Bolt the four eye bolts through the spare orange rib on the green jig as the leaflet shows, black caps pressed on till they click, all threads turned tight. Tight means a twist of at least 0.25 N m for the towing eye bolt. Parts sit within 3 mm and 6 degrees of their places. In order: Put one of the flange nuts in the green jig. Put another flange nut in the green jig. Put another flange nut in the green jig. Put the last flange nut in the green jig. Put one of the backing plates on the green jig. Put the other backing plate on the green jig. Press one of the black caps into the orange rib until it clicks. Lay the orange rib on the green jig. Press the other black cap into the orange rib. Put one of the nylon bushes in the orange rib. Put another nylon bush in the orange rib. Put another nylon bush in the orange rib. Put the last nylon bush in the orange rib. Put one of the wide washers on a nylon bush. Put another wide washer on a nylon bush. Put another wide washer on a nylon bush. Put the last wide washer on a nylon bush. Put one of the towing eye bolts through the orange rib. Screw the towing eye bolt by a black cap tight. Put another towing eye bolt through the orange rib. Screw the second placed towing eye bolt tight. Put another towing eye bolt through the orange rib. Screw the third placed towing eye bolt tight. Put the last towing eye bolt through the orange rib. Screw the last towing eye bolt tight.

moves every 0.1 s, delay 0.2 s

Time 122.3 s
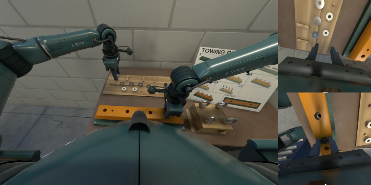C552 R535602296500600500507500600029e604516295 L472594347499600499493499400040e411538304 E500552

R500495500
R500500500
R500502500
R500504500
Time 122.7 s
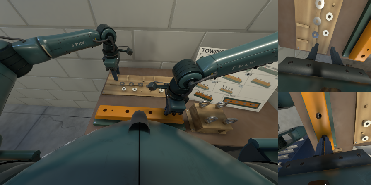C552 R535598296500600500507500600000e605515293 L472594347499600499493499400040e411538304 E500552

R500505500
R500506500
R500507500
R500508500
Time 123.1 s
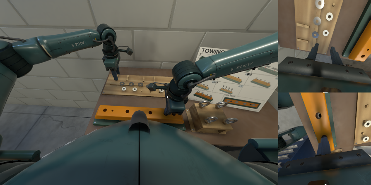C552 R535599296500600500507500600000e604515294 L472594347499600499493499400040e411538304 E500552

R500507500
R500507500
hold
hold
